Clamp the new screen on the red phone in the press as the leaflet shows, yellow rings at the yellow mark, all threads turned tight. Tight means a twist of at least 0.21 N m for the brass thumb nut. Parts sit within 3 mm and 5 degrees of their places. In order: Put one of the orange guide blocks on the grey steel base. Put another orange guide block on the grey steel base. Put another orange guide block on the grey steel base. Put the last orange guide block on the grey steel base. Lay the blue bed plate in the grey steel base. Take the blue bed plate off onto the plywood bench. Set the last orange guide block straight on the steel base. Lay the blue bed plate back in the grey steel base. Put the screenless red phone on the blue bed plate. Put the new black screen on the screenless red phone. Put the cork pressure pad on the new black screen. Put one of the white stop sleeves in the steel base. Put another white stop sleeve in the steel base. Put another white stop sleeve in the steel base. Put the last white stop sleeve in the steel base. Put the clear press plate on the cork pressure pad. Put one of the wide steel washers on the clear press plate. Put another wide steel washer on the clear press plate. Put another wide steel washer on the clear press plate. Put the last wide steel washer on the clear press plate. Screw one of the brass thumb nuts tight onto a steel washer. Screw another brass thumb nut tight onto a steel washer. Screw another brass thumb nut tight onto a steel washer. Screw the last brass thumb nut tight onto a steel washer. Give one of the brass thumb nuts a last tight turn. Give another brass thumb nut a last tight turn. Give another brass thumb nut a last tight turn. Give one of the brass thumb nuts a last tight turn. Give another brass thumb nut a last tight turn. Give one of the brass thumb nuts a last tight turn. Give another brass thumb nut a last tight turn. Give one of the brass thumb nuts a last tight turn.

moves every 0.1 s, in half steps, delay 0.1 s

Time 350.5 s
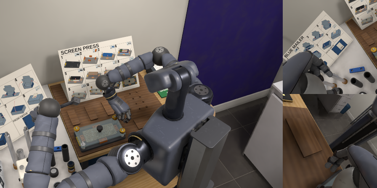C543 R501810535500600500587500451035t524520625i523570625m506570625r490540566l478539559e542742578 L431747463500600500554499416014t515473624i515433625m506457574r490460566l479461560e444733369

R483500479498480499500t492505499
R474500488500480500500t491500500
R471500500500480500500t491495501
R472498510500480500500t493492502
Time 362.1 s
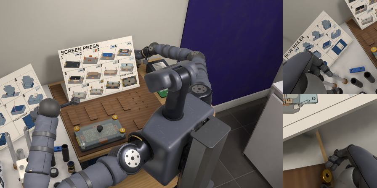C543 R511821655491598518406486530038t515520624i523573625m506573625r490540566l478539560e590751588 L431748462500600500555499416014t515473624i515433625m506457574r490460566l479461560e444733369

hold
Rt500500501
hold
Rt500503501i500497501m500496500
Rt500505500i500496500m500495500
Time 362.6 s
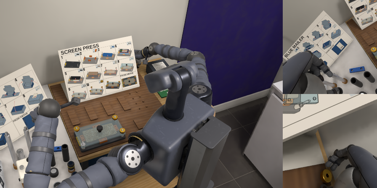C543 R511821655491598518406486530037t515521625i523573625m506573625r490540566l478539560e590751588 L431748462500600500555499416014t515473624i515433625m506457574r490460566l479461560e444733369

Rt500506500i500496500m500495500
Rt500506500i500494500m500495500
Rt501506500m500495500
Rt501506500i500495500m500495500
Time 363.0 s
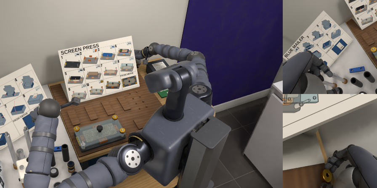C543 R511821656492598518406486530026t514526625i523566626m506566625r490540566l478539560e590751588 L431748462500600500555499416014t515473624i515433625m506457574r490460566l479461560e444733369

Rt501506500i500494500m500495500
Rt501503499i500499499m500499499
Rt501509498i500497499m500497499r500500499l501500499
Rt502516495i499494498m500494497r500500497l501500497
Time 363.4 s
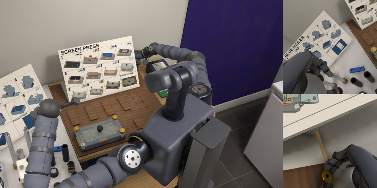C543 R511821656492598518406486530023t514527625i524565625m506564625r490540566l479539560e590751588 L431748462500600500555499416014t515473624i515433625m506457574r490460566l479461560e444733369

R498504499t502520494i499492498m499492497
R498488499r500500497l501500497
R502470497i499491498m499491497r500500497l501500497
R516452484t502512497i499493498m500494498
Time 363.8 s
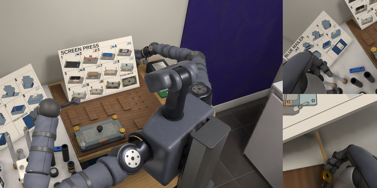C543 R511818655491598518406486530020t514529624i524565626m506563625r490540562l479539556e591750588 L431748463501600499555499416014t515473624i515433625m506457574r490460566l479461560e444733369

R532448463r500500497l500500498
R551460438i498491497r500501497l500500498
R565478421t502513497i498490497l500500498e602468474
R571492415497500501500t503514496m500495498r500501498l500501498e603478465
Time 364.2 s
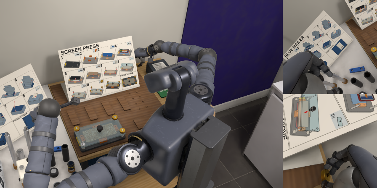C543 R521810644491598519406486530019t514530624i524565626m506562625r490540559l479539553e609742584 L431748462501600500555499416014t515473624i515433625m506457574r490460566l479461560e444733369

R571498413t503517495i498489497m500494498r500501498
R570502410l500501499
R562498407r499501499l500501499
R541498400498494499500t503516495r499501499
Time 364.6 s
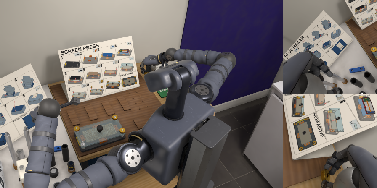C543 R536810624491598518406486530018t514530624i524565626m506562625r490541557l478540552e630742574 L431748462501600500555499416014t515473624i515433625m506457574r490460566l479461560e444733369

R515496395498484499500
R485494396498474499500
R460494401498464499500r500501499l500501499
R444494404498460499500
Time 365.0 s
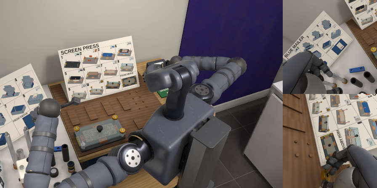C543 R534808602488598516402486513018t514530624i524565626m506562625r490542556l478541551e636742569 L431748462500600500555499416014t515473624i515433625m506457574r490460566l479461560e444733369

R437494407498460499500
R435492411498460499500t502513497i498490497m500495498r500501500
R435492411498460499500t502511497i498491497m500497498
R436492409498460499500e438490538 Le502500501
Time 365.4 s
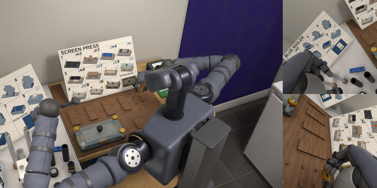C543 R520807582485598512402487484019t514530624i524565626m506562625r490543556l478542551e627742576 L431748462500600500555499416014t515473624i515433625m506457574r490460566l479461560e444733369

R436492409498462499500e431488538
R435490411500462500500t502512497e422486537
R436492409498460499500t502511497
R435490411498460499500t502512497
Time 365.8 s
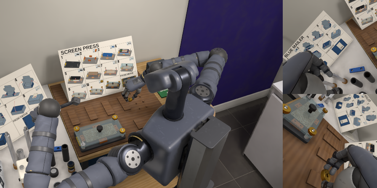C543 R506805563483598507411488456019t514529624i524565625m506562625r490543556l478542550e610739584 L431748462500600500555499416014t515473624i515433625m506457574r490460566l479461560e444733369

R435492411498462499500t502514496i498490497m500496498
R435492411500462500500t502511497i498491498m501497499e395490521
R436492412500460500500e390494513
R435490411499460502500e390498506
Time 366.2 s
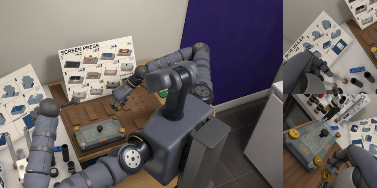C543 R492803543483599502428489432019t514529624i524565626m506562625r490543556l478542550e587738588 L431748462500600500555499416014t515473624i515433625m506457574r490460566l479461560e444733369

R436492409497462501500t502513497i498490497
R435492411500462500500t502515496i498489497m500495498
R436492412500462500500t503517495i498488496
R435490411500462500500e384514468
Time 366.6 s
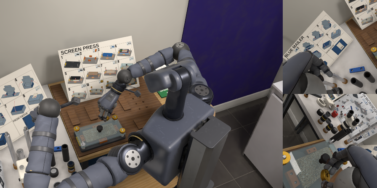C543 R478802523484599496450489414019t514530624i524565626m507562625r490543556l478542550e562740586 L431748462500600500555499416014t515473624i515433625m506457574r490460566l479461560e444733369

R435490411500460500500e384512461
R435492411500460500500e385516449
R436496412500462500500
R444502422500466500500
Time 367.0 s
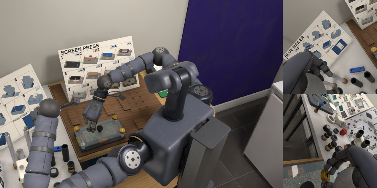C543 R464801504487599492477489403019t514530624i524565625m507562625r490543556l478542550e538744576 L431748462500600499555499416014t515473624i515433625m506457574r490460566l479461560e444734369

R454510436500472500500
R472518459500480500500
R486522478500488500500
R494516494499494502500
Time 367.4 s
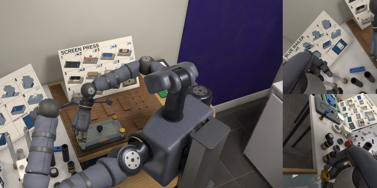C543 R457804494489599490493489401019t514530624i524565625m507562625r490543556l478542550e526749566 L431748462500600500555499416014t515473624i515433625m506457574r490460566l479461560e444734369

R498504499t502511497i499491497m500497499
Re500492500
hold
hold
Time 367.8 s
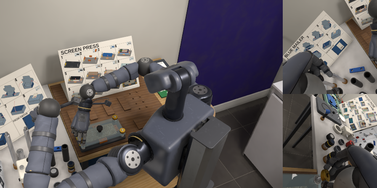C543 R457804494488599489495489401019t514529624i524564625m507562625r490543556l478542550e526749566 L431747462501600500555499416014t515473624i515433625m506457574r490460566l479461560e444733369

hold
hold
R502500501497500508500
R503498502495498518500
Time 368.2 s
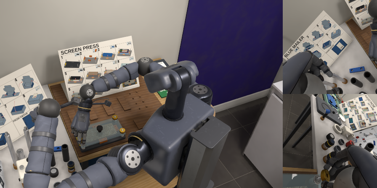C543 R457805494486598489495488401019t514529624i524564625m507562625r490543556l478542550e527750566 L431748462501600500555499416014t515473624i515433625m506457574r490460566l479461560e444733369

R507498504492498523500
R508496503489498527500
R508498503490498529500
R505500503491498528500
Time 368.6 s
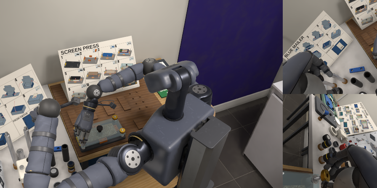C543 R457804494467593482499481402019t514529624i524564625m507562625r490543556l478542550e534755572 L431748462501600500555499416014t515473624i515433625m506457574r490460566l479461560e444733369

R503500502491498521500
R504500501493500514500
R503498499497500508500
hold
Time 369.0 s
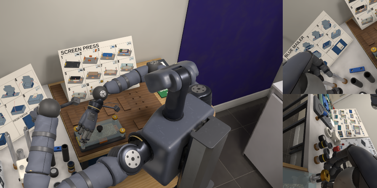C543 R457804494457587478502476403019t514529624i524564625m507562625r490543556l478542550e539760574 L431748462501600500555499416014t515473624i515433625m506457574r490460566l479461560e444733369

hold
R500500500
R500500500499500502500t503512497
R502504501494500501500
R502508501490500501500
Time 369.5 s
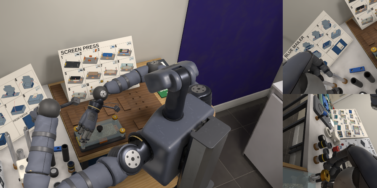C543 R457804494456587477503476403019t515529624i524564625m507562625r490543556l478542550e539761574 L431748462501600500555499416014t515473624i515433625m506457574r490460566l479461560e444733369

R499512502e507516500
R499514502497500501500e501508498
R500516500
R501516498
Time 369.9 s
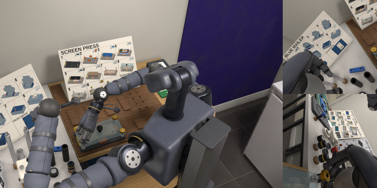C543 R457806494456586473503472404019t515529624i524564625m507562625r490543556l478542550e540764573 L431748462501600500555499416014t515473624i515433625m506457574r490460566l479461560e444733369

R501512498
R501508498
R501506498
hold
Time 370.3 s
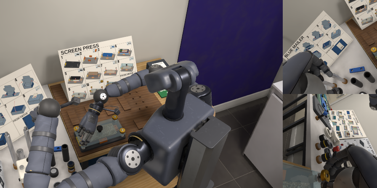C543 R457809494456586474503472404019t514529624i524564625m507562625r490543556l478542550e541765573 L431748462500600500555499416014t515473624i515433625m506457574r490460566l479461560e444733369

Rt503514496i498490497
Rt504515496i498489497m500496498
R500502500500504500500t504517495i497488497m500495498
R499502497500524500500
R501502496500542500500e504440519
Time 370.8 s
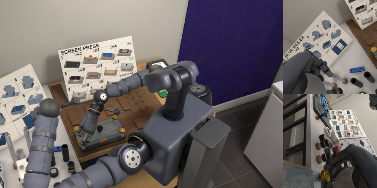C543 R457809494455586475499472404019t514529624i524564626m507562625r490543556l478542550e541764574 L431748462500600500555499416014t515473624i515433625m506457574r490460566l479461560e444733369

R501502496500538500500i498488496e490416515
R499502497498526499500
R497504501500520500500e486438500
R498502499500518500500e488458497
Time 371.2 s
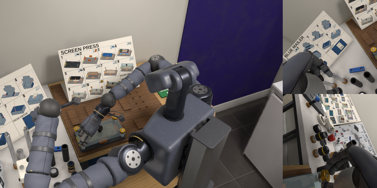C543 R458809494451586487476472407019t514529624i524564626m507562625r490543556l478542550e539747576 L431748462500600500555499416014t515473624i515433625m506457574r490460566l479461560e444733369

R503502492498514499500e502508501
R502502494498516499500e521566504
R501502496498518499500
R501502498500520500500
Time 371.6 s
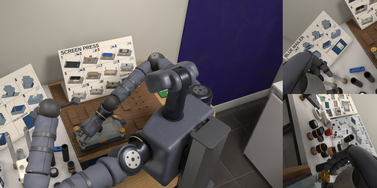C543 R458809494449586492465471411019t513529624i523564625m506561625r490543556l478542550e542756576 L431747463501600500555499416014t515473624i515433625m506457574r490460566l479461560e444733369

R501504496500530500500
R499504494500548500500
R499504494500562500500
R497504493500572500500
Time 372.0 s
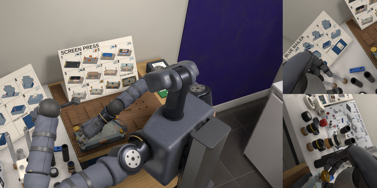C543 R458809493449586507442471424019t513529624i523563625m506561625r490543556l478542550e545778570 L431748462500600500555499416014t515473624i515433625m506457574r490460566l479461560e444733369

R497504493500578500500t506518495e470594412
R496502495500580500500
R495502497500578500500
R495502497501570498500e451534407
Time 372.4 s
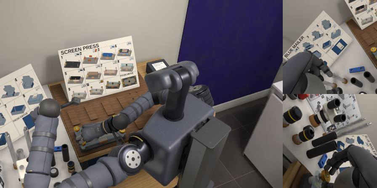C543 R458809493460586532411471466019t514529624i523564625m507561625r490543556l478542550e538795551 L431748462500600500555499416014t515473624i515433625m506457574r490460566l479461560e444733369

R497502498501556498500e452508432
R498502499500532500500
hold
hold
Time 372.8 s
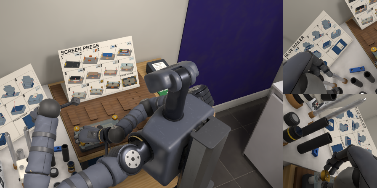C543 R457809493472586543404471497019t514529624i524564625m507562625r490543556l478542550e531796541 L431748462501600500555499416014t515473624i515433625m506457574r490460566l479461560e444733369

hold
Rt505512497i499492498m500497499
Rt501503499i500497499m500499499
Rt500499500i500501500m500501500
Rt500497500i499502500m500502500
Rt500496500i499503500m500504500
Rt500496500i500504500m500506501
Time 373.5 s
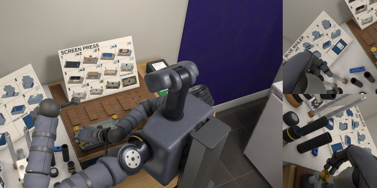C543 R458809493473586543404471497023t513527624i524566626m507562625r490543556l478542550e531796541 L431748462500600500555499416014t515473624i515433625m506457574r490460566l479461560e444733369

Rt501493500i500508500m500511501r500499502l500499501
Rt501495500i500506500m500508500r500498506l501498505
Ri500503500r500498504l501497505
Rt501499500r500498507l501498506
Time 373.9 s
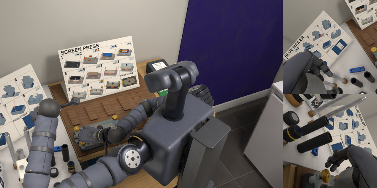C543 R457809493473586543404471497038t514521624i524574626m507573625r490542559l478540553e531796541 L431748462501600500555499416014t515473624i515433625m506457574r490460566l479461560e444733369

Rr500499505
R499500502498500499500l500501503e494490506
R499500502493500496500r500500502l500500502e491482511
R498500503485500490500e493482514
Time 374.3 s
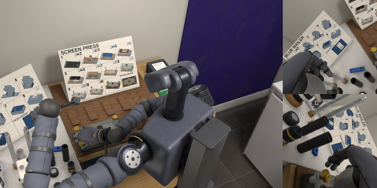C543 R457809493473587542404472497038t515520624i524573626m507573625r490540565l478539558e531794543 L431748462500600500555499416014t515473624i515433625m506457574r490460566l479461560e444733369

R498498503478500486500
R497498505471500483500
R498500506467500481500
R497500508466500479500e510504507
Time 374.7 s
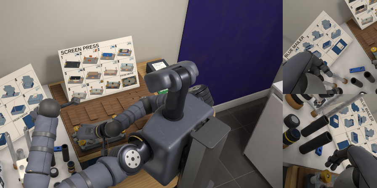C543 R457809493484595526402483501038t515520624i524573626m507573625r490540566l478539559e532794544 L431748462501600500555499416014t515473624i515433625m506457574r490460566l479461560e444733369

R496500507467500481500
R497500505471500483500
R498502503476500486500
R499500502486500493500
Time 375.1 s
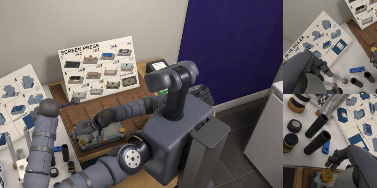C543 R457810493498600503400497504038t515520624i524573626m507573625r490540566l478539559e533795545 L431748462501600500555499416014t515473624i515433625m506457574r490460566l479461560e444733369

hold
hold
R500500500500508500500t500501500i500498500
R500502500501546498500t500502500e477490484
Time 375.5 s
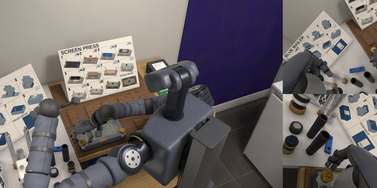C543 R457810493499600499400499504038t515520624i524573626m507574625r490540566l478539559e533796544 L431748462501600500555499416014t515473624i515433625m506457574r490460566l479461560e444733369

R498500499501582498500i500497500m500498500e448460484
R483494496502566501500t500504500e444444494
R467492495t501511498i499494499m500495499r500500498l501501498e457448500
R465496498t500501500i500498500m499500500r500500501l501500500e472460503
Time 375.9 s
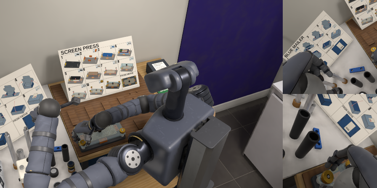C543 R455809493500600500411500545035t515521625i524570626m507572625r490540566l478539559e524787542 L431748462500600500555499416014t515473624i515433625m506457574r490460566l479461560e444733369

R469498503500498500500i500501500m500499501r500500501e482470505
R472500513t498504499e491476511
R477502520500496500500t497506499l500500501e496480517
R487502527t496508499e502482526
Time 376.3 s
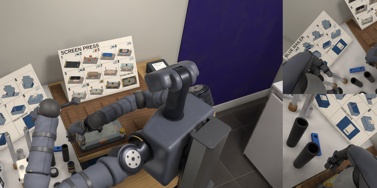C543 R448809493500600500410500544035t518520625i524570625m506570626r490540566l479539559e521781544 L431748462500600500555499416014t515473624i515433625m506457574r490460566l479461560e444733369

R498502532e507484529
R509502533502498501500t492506499e514490529
R518502527500496500500t491501500
R524500514t492497500
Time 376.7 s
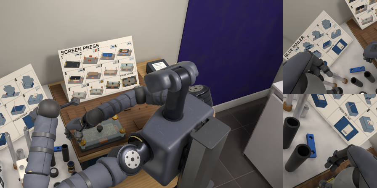C543 R448809499499600500410500543025t517530623i524570626m507570626r490540566l479539560e523779549 L431748462501600500555499416014t515473624i515433625m506457574r490460566l479461560e444733369

R528500502500496500500t495495501
R526498491500496500500t498495501
R523498484t501494501
R514498478500498500500t503495501
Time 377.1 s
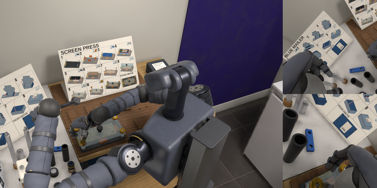C543 R453809499500600499409500541029t509527624i524570625m507570626r490540566l479539560e525780551 L431748462501600500554499416014t515473624i515433625m506457574r490460566l479461560e444733369

R504498472500496500500t504495501
R493498471t506497501e483490486
R483500474500498500500t508499500e479480488
R475500483500498500500t510503500e479478491
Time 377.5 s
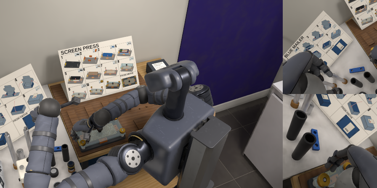C543 R454809494500600500408500539038t509518625i524570625m507570626r490540566l479539560e522779549 L432748463500600500555499416014t515473624i515433625m506457574r490460566l479461560e444733369

R470502494t509506500e483478496
R471502507500498500500t505509499e489478502
R476502515t501509499e495478511
R484500523501498503500t498507499e501478517
